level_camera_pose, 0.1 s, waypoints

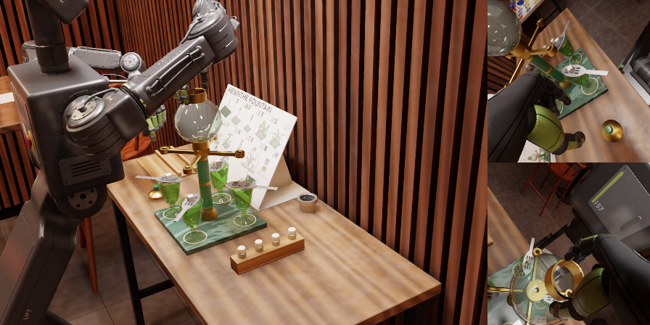R -162 466 1412, 2 100 0, -59 1 -80, 67, tips 15 6 124, 24 88 126, 6 88 126, -10 40 66, -21 40 59. L -334 644 1587, 0 100 0, -49 0 87, 30, tips 15 -16 125, 15 -78 126, 7 -44 74, -10 -40 66, -21 -39 60. Base. Camera 858, -3 43 90, 100 7 0
R460617603502600500441501420067t500500500i500500500m500500500r500500500l500500500 L417661647500600500451500587030t500500500i500500500m500500500r500500500l500500500 B500500500

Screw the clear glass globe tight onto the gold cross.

R459617603502600500439501421052t500508500i500493500m500491500 L416661647500600500451500587030l501500499
